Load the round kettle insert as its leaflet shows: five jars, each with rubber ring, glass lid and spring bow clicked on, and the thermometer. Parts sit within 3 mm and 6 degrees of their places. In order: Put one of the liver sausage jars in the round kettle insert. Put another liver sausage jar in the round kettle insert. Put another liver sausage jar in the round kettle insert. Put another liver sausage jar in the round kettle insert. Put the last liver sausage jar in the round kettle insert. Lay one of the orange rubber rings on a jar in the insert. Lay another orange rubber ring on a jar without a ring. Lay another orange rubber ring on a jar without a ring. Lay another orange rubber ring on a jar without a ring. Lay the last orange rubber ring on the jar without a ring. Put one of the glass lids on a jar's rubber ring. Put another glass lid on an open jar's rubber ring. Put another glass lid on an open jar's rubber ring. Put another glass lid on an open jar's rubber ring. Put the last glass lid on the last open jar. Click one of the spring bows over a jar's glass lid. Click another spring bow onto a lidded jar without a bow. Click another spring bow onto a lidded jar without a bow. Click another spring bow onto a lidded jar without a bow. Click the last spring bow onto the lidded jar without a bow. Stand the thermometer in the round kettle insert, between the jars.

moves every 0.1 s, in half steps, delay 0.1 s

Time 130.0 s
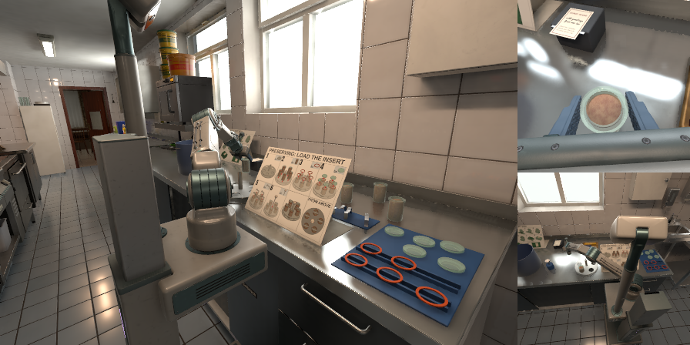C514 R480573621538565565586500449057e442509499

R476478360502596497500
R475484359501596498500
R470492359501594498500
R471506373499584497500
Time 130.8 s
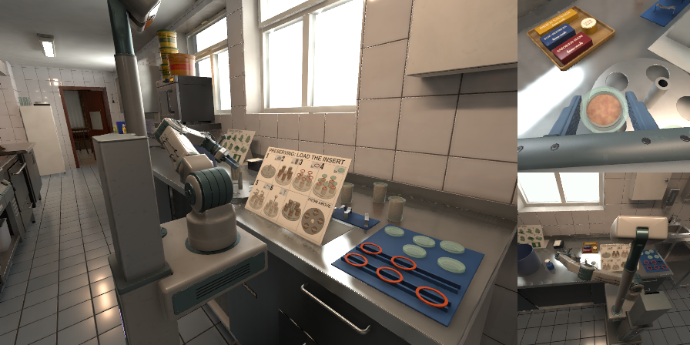C514 R470574572576564493491500400057e412518490

R499512495500502500500
hold
hold
hold
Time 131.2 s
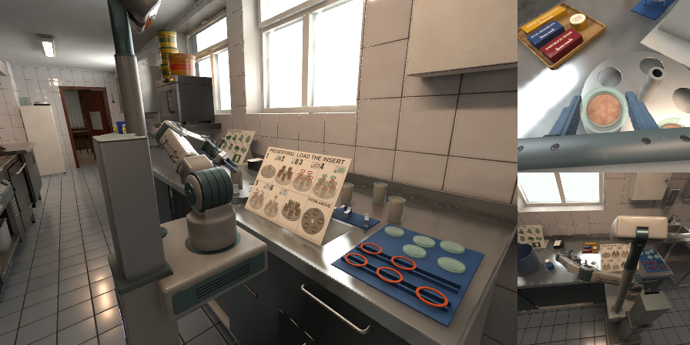C514 R470577570576564490487500401057e412520491

R504504498
R506508497
R506514497
R503518499
R500526500
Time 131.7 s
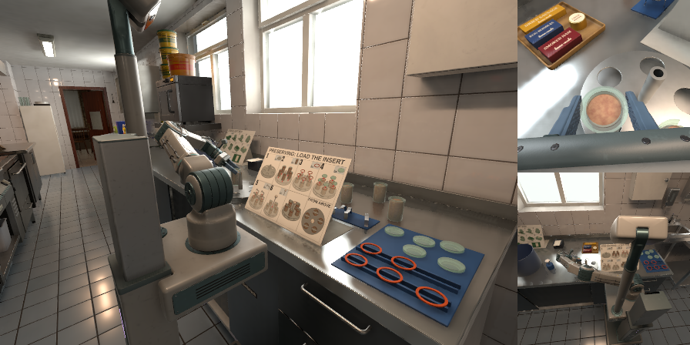C514 R471579570576564490487500401057e412521491

R500532500
R501528498
R501518498
hold
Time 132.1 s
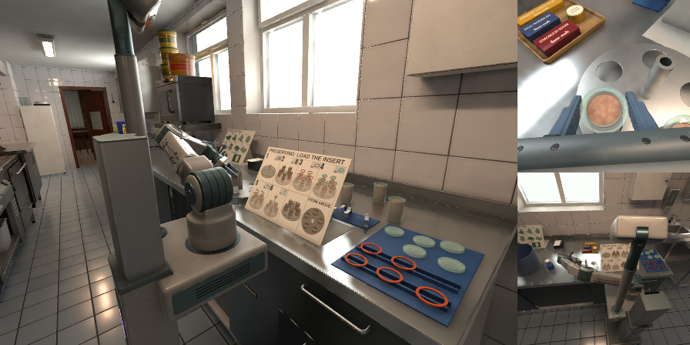C514 R471585570576564490487500401057e411524492

R500502500
R500500500
hold
R500502500502500501515
hold
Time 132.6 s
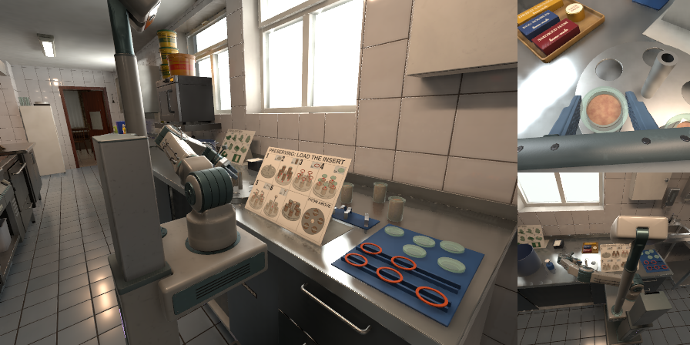C514 R471586570576564490487500401057e411524492

hold
hold
R501496498
R501484498
R503466499
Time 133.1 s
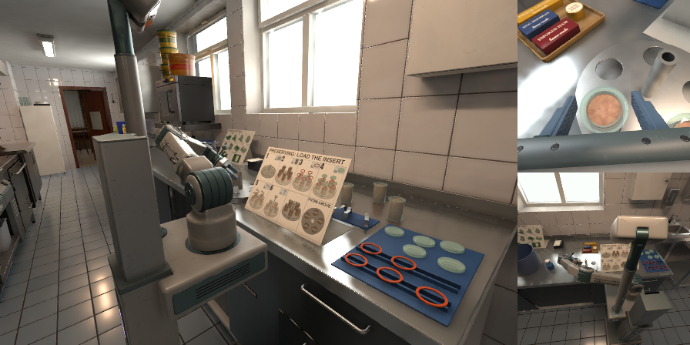C514 R471586570576564490487501401072e411524492

R510444499499498502500
R525428496500496504500
R562434492502494513500
R596452486502490520504
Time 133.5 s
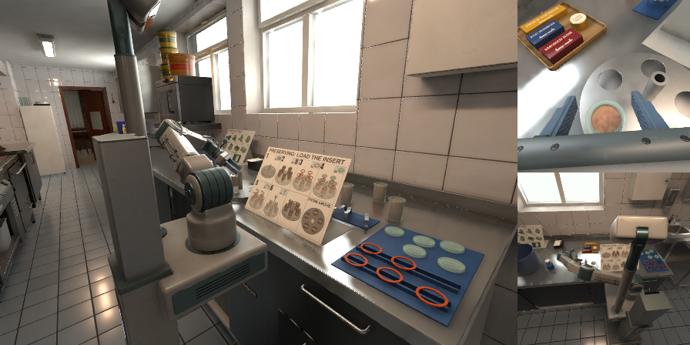C514 R473576570575565491488500401072e413517490

R619470481502486524500
R621482477501484526500
R622490473501486526500e582434494
R623492471499486527500
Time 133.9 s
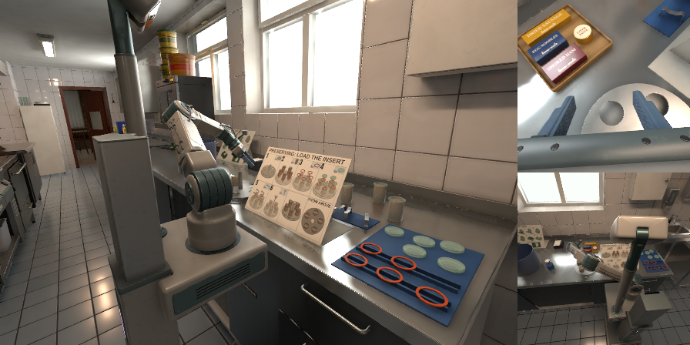C514 R495568566564577499497501400076e426500487

R622494468499484527500
R621494465500484525500
R621498461498484524500
R620498460498484524500
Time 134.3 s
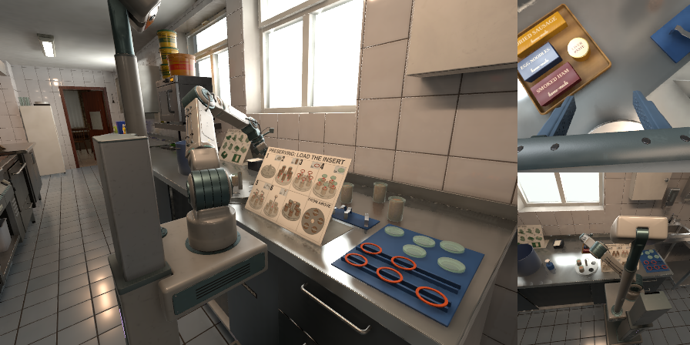C514 R521567559549587504508500400076e446489486

R618500454498482524500
R617500449496480523500
R614500445495480520500
R614502445495478520500
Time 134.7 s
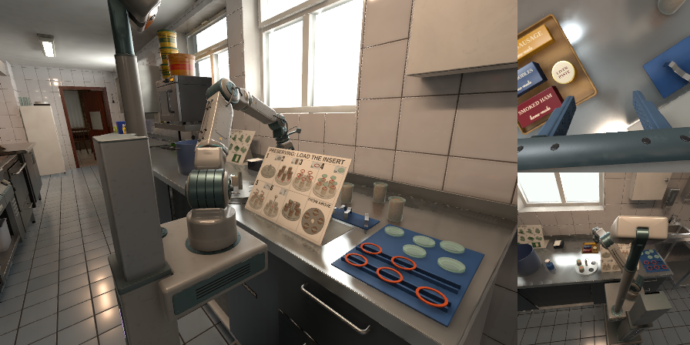C514 R545567549533594507520500402076e470484483

R613502443495476520500
R614504438494476519500
R612508437492476518500
R612510437492474518500
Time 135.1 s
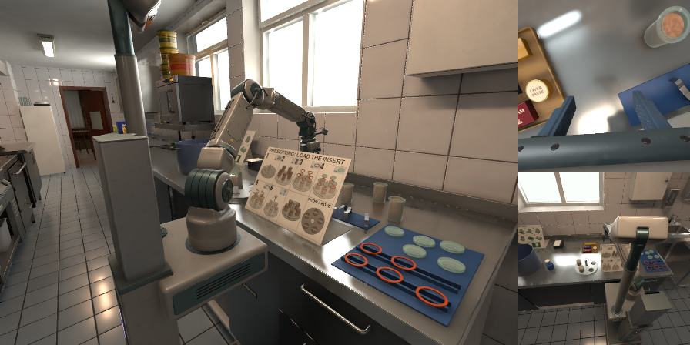C514 R569568537518598507536500407076e492487479

R611514434493474517500
R607518437491474516500
R588530447493478512500
R567542460494484510500
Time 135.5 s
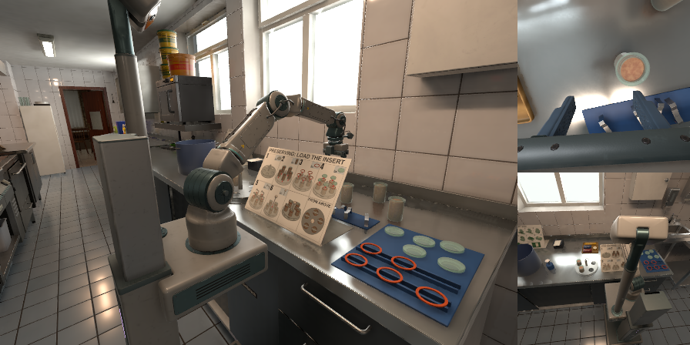C514 R592571524505600503553500415076e515498476

R539540476497492505500
R517532491
R502516501
hold
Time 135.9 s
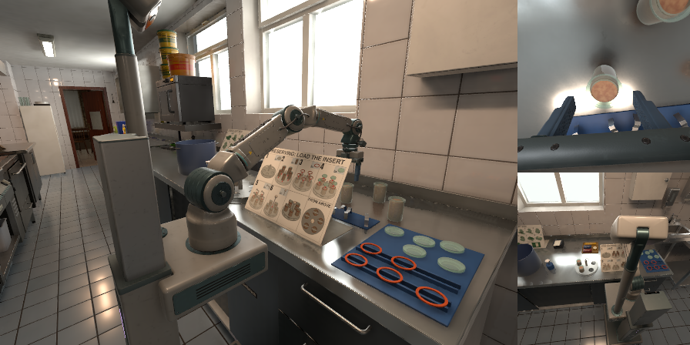C514 R601579518500600500559501419076e525509474

R500500500
hold
R500502500
R499510497
R500522496e497506510
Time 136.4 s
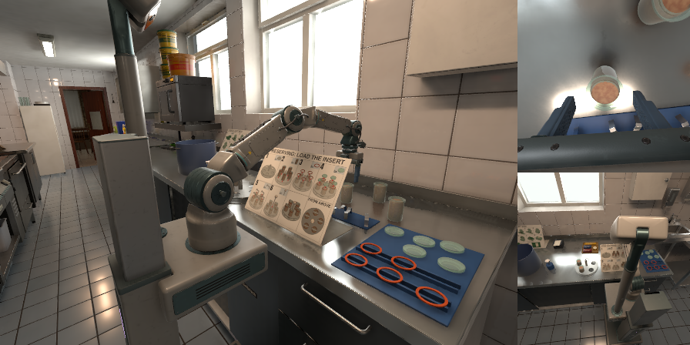C514 R601579518500600500559500419076e525509474

R499536497
R498546499
R501540498
R501528498500498500474
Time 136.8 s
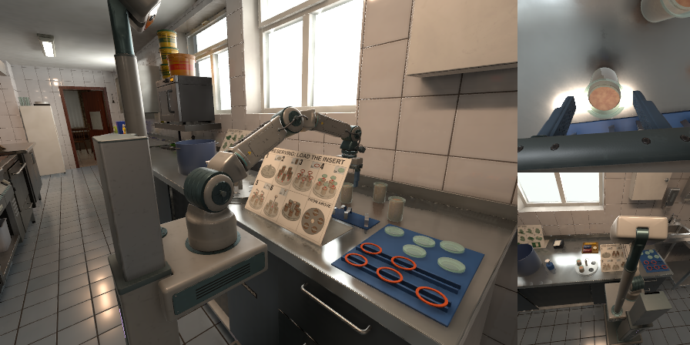C514 R601586518500600500559500419076e525510476

hold
hold
hold
R500500500
R500488500
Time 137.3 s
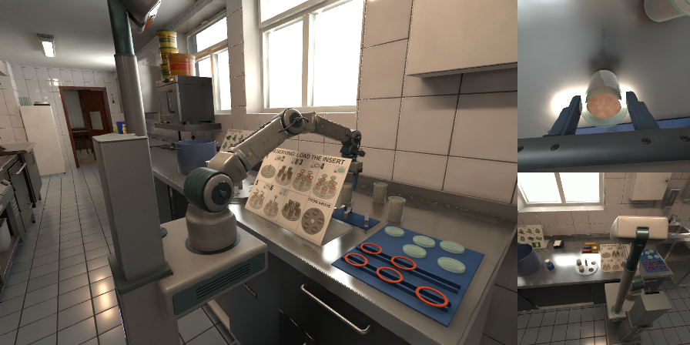C514 R601589517500600500560500420058e525511476

R497470501
R479444509500496500500
R455428518498492499500
R423434534498486499500
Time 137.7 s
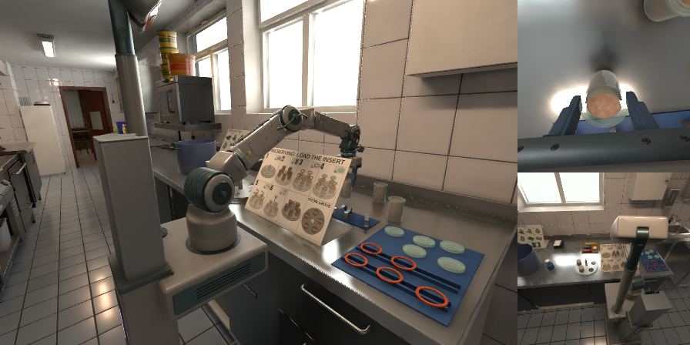C514 R599582518500600500561500421058e524509476

R399450548500480500500
R385464552500476500500
R382468553499476502500
R383472551499478502500
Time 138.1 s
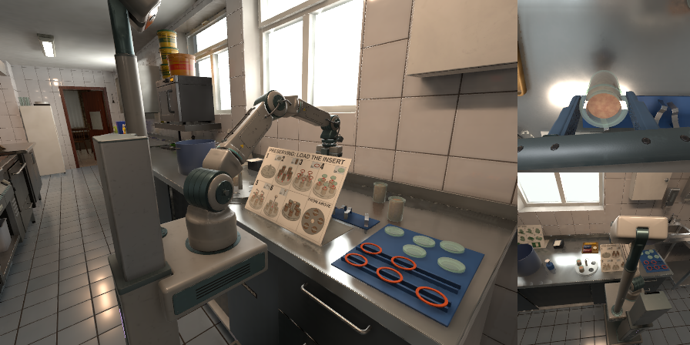C514 R578573528501600500572499430058e510496477

R384474554500478500500
R382478553500476500500
R381478552500476500500
R382482550499478502500e439478506
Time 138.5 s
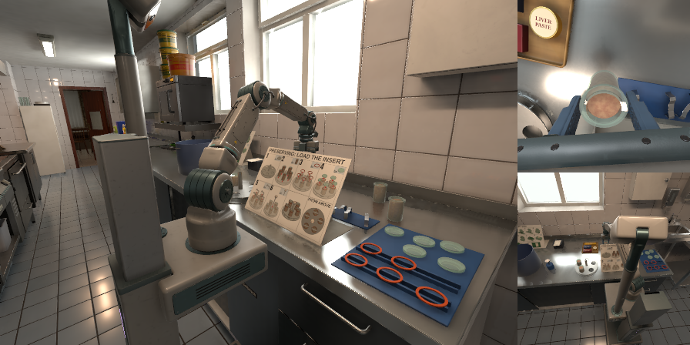C514 R553568540500600500582499443058e496487478

R382482553501478503500e440484507
R381486552502476501500
R380490549500476500500
R379500546500478500500
